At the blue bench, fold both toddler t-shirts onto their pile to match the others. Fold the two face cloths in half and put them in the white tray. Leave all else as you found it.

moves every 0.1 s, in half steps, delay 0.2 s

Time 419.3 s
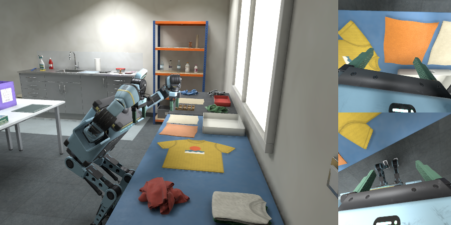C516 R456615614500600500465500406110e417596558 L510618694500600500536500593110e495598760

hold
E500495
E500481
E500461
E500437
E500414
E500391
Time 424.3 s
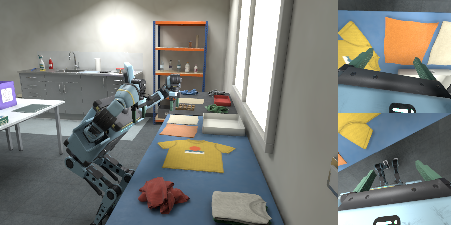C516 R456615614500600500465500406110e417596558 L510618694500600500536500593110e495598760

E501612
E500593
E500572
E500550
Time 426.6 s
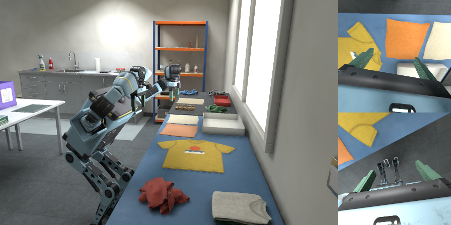C516 R455596615501600500465500406110e414580560 L509599694501600500536499593110e491582759

R500462500e495460505 L500462498e494462499
R502460500e495460505 L502462499e494460499
R502460500e495458505 L502460500e492458498
R500462500e495460505 L500460500e494460499
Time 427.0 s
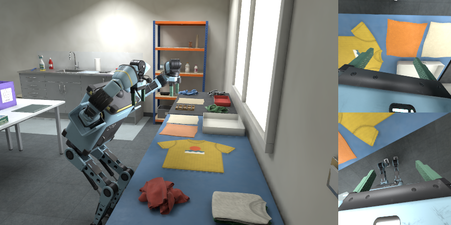C516 R455587615501600500465500406110e413571561 L509590694501600500536499593110e490573759

R500462498e497460505 L500462500e494462499
R502470499500500502500e495464503 L502470499500500502500e496464501
R502482500e498472501 L502482499e498474501
R502494500
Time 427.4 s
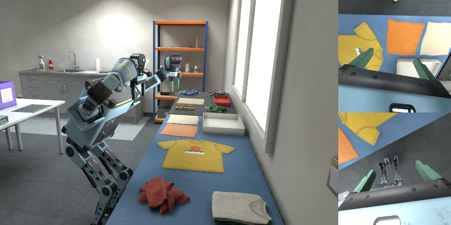C516 R455580615501600500465500406110e412562562 L509582694501600500536499593110e489564758

L502500500
hold
hold
hold
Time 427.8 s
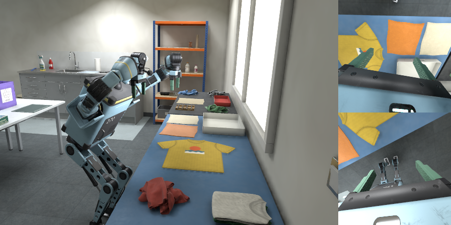C516 R456578614500600500465500406110e411559562 L510580694500600500536500593110e488561759

hold
B501497502
B503492504
B505487507
L499500496 B506482509
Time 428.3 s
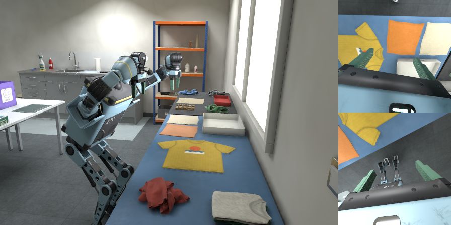C516 R456577615500600500465500406110e412559562 L510580694500600500536500593110e488561758

B507478511
B509474513
B511471515
B512468517
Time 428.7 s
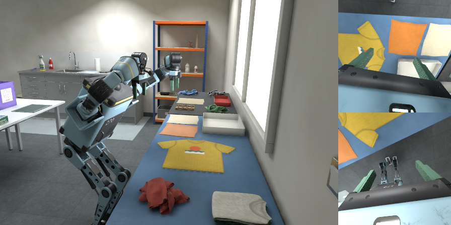C516 R457578609500600500468500405110e415559555 L509580689500600500533500594110e486561754

B512466518
B512465518
B513464519
B513465519
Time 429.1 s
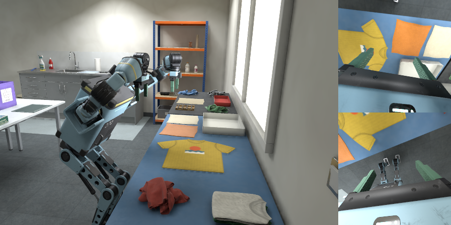C516 R461578598500600500473500404110e421559542 L509580681500600500528500596110e483561744

B512466518
B512467517
B511469516
B510471515
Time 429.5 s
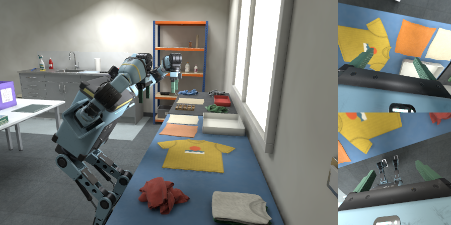C516 R467578585500600500479500402110e429559528 L509580671500600500522500598110e479561734

B509475513
B507479511
B506484509
B504489506
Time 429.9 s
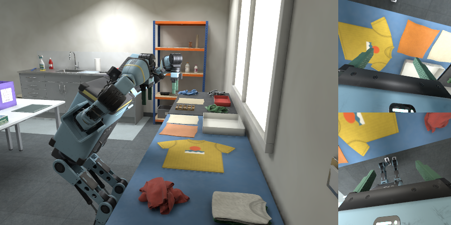C516 R471578576500600500483500401110e437559517 L510580664500600500518500598110e477561725

B502494503
hold
hold
hold
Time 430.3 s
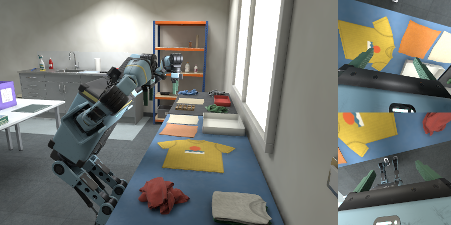C516 R473578573500600500485500401110e440559513 L510580661500600500516500599110e476561721

hold
hold
E500496
E500480
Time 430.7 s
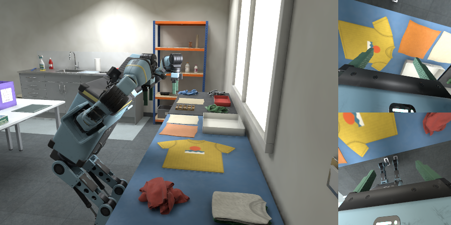C516 R473578573500600500485500401110e440559513 L510580662500600500516500599110e476561721

E500455
E500424
E469426
E420450
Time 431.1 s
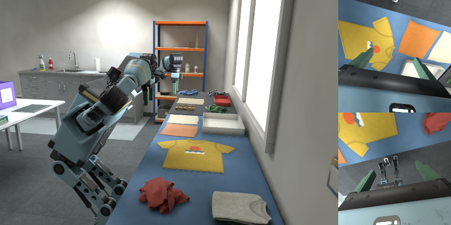C516 R473577573500600500485500401110e440559513 L510580662500600500516500599110e476561721

E375477
E350493
E342498
E375528
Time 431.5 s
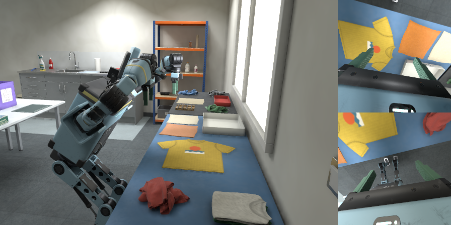C516 R473577573500600500485500401110e440559513 L510580662500600500516500599110e476561721

E426564
E469584
E490577
E497552
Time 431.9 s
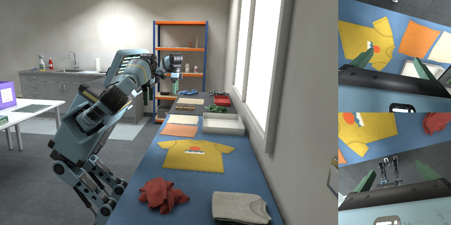C516 R473577573500600500485500401110e440559513 L510580662500600500516500599110e476561721

hold
hold
hold
hold
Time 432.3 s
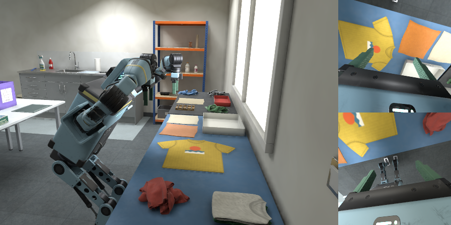C516 R473577573500600500485500401110e440559513 L510580662500600500516500599110e476561721

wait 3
B506500500
B519498501
B532497503
B537497503
